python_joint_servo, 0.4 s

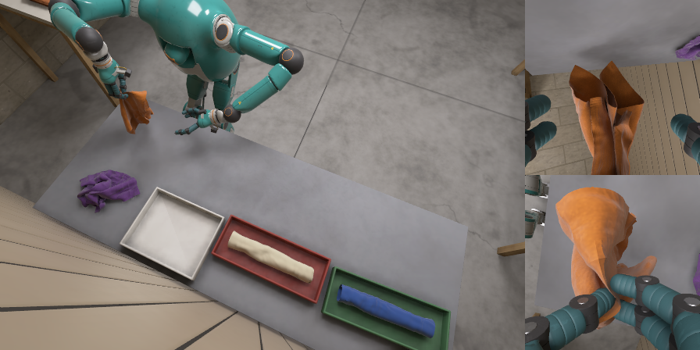R joints 132 39 -74 76 111 -102 51, 501 3 285, 0 -1 -100, 95 31 0, 0, tips 0 -7 143, 12 7 145, -12 6 145. L joints 77 104 -78 124 9 26 -36, 447 192 138, 34 -87 -36, 94 28 20, 94, tips 0 56 146, 12 -57 147, -12 -53 147. Torso joints 411. Base. Camera 940 769 1116, -39 -15 -91, -42 91 2
right.servo_j([2.311, 0.677, -1.298, 1.334, 1.929, -1.775, 0.896])
right.gripper.move(0.000)
right.move_thumb(0.000, -0.007, 0.143)
right.move_index(0.012, 0.007, 0.145)
right.move_middle(-0.012, 0.006, 0.145)
left.servo_j([1.345, 1.809, -1.368, 2.167, 0.150, 0.449, -0.628])
left.gripper.move(0.094)
left.move_thumb(0.000, 0.056, 0.146)
left.move_index(0.012, -0.057, 0.147)
left.move_middle(-0.012, -0.053, 0.147)
torso.move(0.411)
base.move(0.000, 0.000, 0.000)

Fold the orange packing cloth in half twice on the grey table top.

right.servo_j([2.310, 0.677, -1.298, 1.334, 1.929, -1.774, 0.896])
right.move_thumb(0.000, 0.003, 0.138)
right.move_index(0.012, -0.002, 0.141)
right.move_middle(-0.012, -0.002, 0.141)
left.servo_j([1.248, 1.710, -1.343, 2.061, 0.471, 0.562, -1.028])
left.gripper.move(0.081)
left.move_thumb(0.000, 0.050, 0.146)
left.move_index(0.012, -0.049, 0.147)
left.move_middle(-0.012, -0.047, 0.147)
